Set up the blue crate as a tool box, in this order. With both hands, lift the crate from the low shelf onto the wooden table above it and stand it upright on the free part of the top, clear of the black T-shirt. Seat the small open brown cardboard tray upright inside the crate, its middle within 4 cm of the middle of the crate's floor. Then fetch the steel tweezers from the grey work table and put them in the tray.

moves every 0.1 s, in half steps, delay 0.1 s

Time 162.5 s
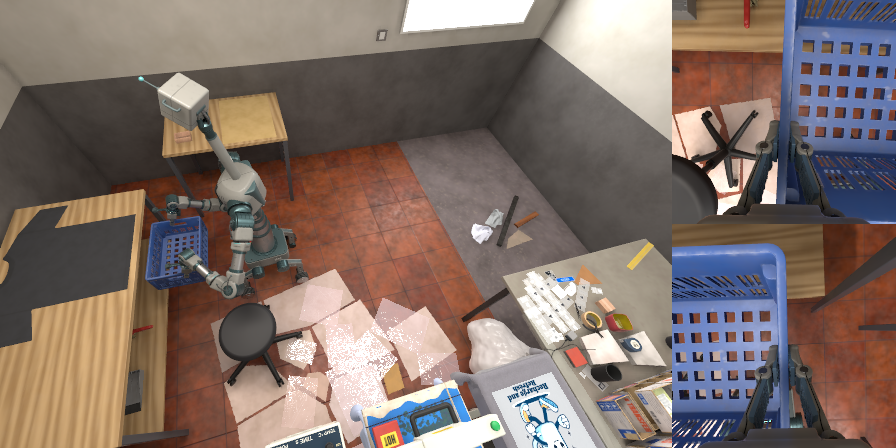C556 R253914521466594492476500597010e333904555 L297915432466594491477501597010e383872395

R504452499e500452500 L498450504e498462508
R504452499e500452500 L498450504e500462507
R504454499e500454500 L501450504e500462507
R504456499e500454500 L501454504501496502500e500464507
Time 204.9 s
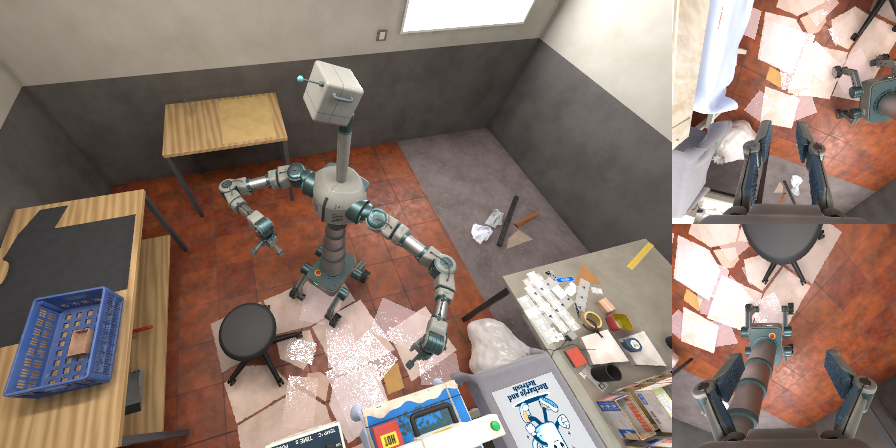C556 R437838430502600500416502554096e381794494 L606833311500600501436499577032e624781387

B492576544
B492576545
B492576545
B492576545
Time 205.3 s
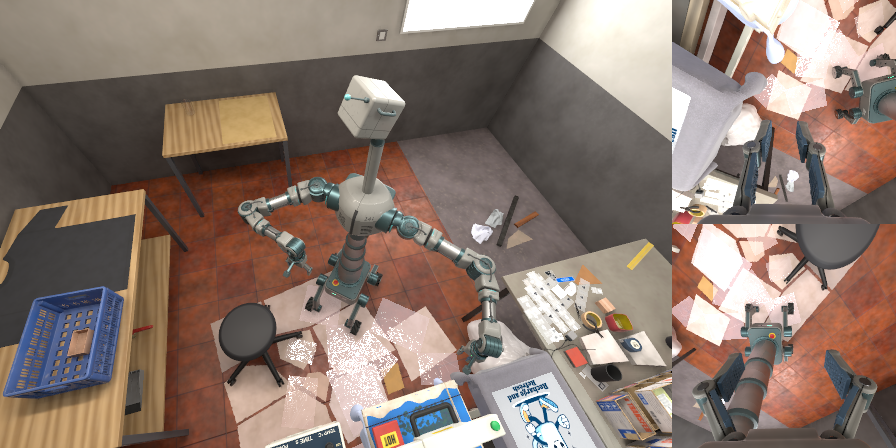C556 R474838405502600500410502543096e410794461 L657833309500600501427499568032e665781387

B492576545
B492575544
B492574543
B492573543
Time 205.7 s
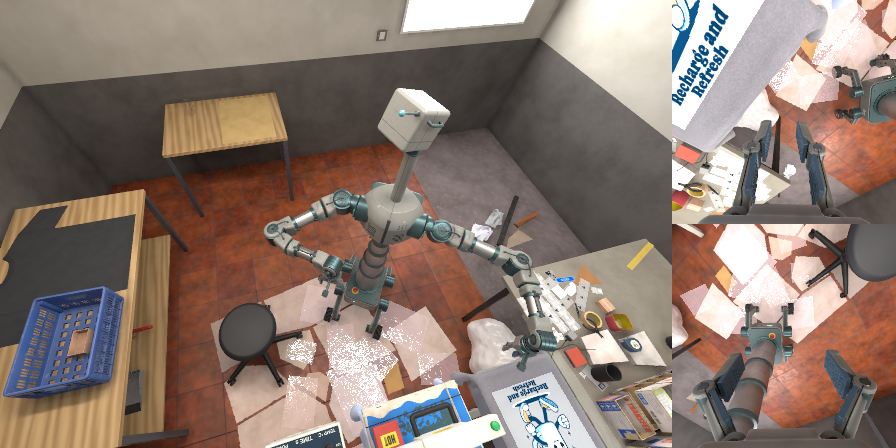C556 R514838385502600500405501530096e443794432 L709833315499600500418499558032e706781393

B492571542
B493569541
B493567540
B493566539
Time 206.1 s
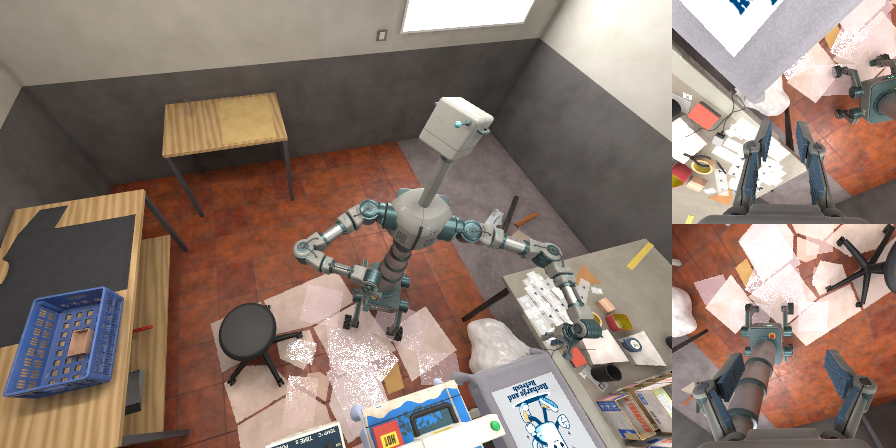C556 R554838372501600500402501518096e477794410 L756833327499600500412499547032e744781404

B493564538
B494561536
B494558534
B495556533
